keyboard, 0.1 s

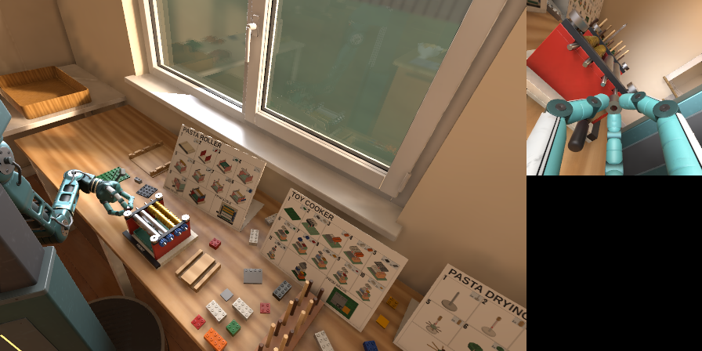R -427 820 728, 77 2 -63, -58 -37 -72, 14, tips 0 -16 151, 13 8 152, -13 8 152. Base. Camera 918, 6 64 76, 99 -10 0

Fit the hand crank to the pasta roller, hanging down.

> d2 s1 x14
